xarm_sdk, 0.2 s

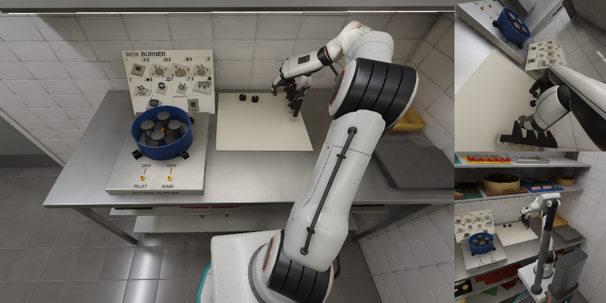R 698 -172 185, 21 0 -98, 30 95 6, 47, tips 21 19 177, 22 113 178, 9 62 106, -14 57 94, -30 55 84. Base. Camera 16 148 711, 60 -6 -80, -10 -100 0
arm.set_servo_cartesian([698.0, -171.5, 185.3, 176.4, 11.6, 162.0])
arm.set_gripper_position(294)
arm.move_thumb(21.4, 19.2, 176.8)
arm.move_index(21.6, 113.3, 178.2)
arm.move_middle(8.7, 61.9, 105.9)
arm.move_ring(-14.1, 56.5, 93.9)
arm.move_little(-30.0, 55.1, 84.3)
base.move(0.0, 0.0, 0.0)

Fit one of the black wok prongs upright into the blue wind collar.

arm.set_servo_cartesian([707.8, -206.5, 175.1, 178.4, 11.5, 168.4])
arm.set_gripper_position(295)
arm.move_index(21.6, 113.5, 178.2)
arm.move_middle(9.2, 61.9, 105.8)
arm.move_ring(-14.1, 56.5, 94.5)
arm.move_little(-29.5, 55.1, 84.2)
base.move(0.1, 0.2, 0.0)
